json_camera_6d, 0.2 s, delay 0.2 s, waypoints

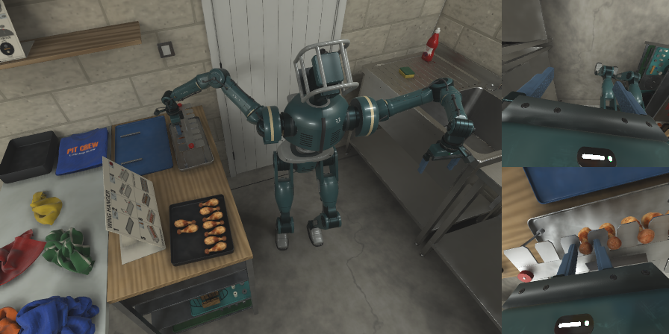R -397 -202 1609, 6 68 73, -32 -68 66, 31. L 739 5 1165, 6 68 73, -99 11 -2, 110. Base. Camera 1998, -6 -68 -73
{"right": {"position": [-0.397, -0.202, 1.609], "rotation": [-0.945, 0.274, -0.177, -0.320, -0.679, 0.661], "gripper": 0.031}, "left": {"position": [0.739, 0.005, 1.165], "rotation": [0.095, 0.728, -0.679, -0.994, 0.108, -0.023], "gripper": 0.110}, "base": [0.000, 0.000, 0.000]}

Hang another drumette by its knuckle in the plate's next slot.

{"right": {"position": [-0.398, -0.193, 1.560], "rotation": [-0.946, 0.273, -0.178, -0.320, -0.679, 0.661], "gripper": 0.031}, "left": {"position": [0.738, 0.004, 1.164], "rotation": [0.095, 0.728, -0.679, -0.994, 0.108, -0.023], "gripper": 0.110}, "base": [0.000, 0.000, 0.000]}
